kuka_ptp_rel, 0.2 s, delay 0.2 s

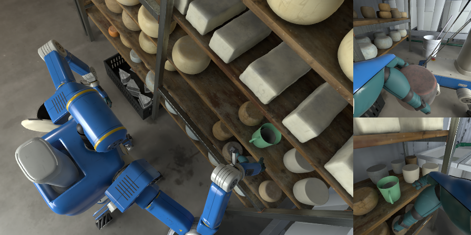R joints 23 80 32 119 65 -101 94, 491 -432 1094, 62 35 -70, 49 -87 1, 96, tips 15 -12 123, 21 105 124, 4 106 125. L joints 31 90 -97 95 -14 53 83, 208 371 540, -54 -37 -75, -55 83 -1, 96, tips 15 12 123, 21 -105 124, 3 -103 125. Torso joints 407. Base. Camera 60 -309 1953, 33 20 -92, 75 -64 13

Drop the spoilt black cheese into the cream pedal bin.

L: PTP_REL {A1 -1.66, A2 -2.14, A3 -1.08, A4 -5.82, A5 -4.68, A6 4.61, A7 -6.07}
L: GRIP(86.5)
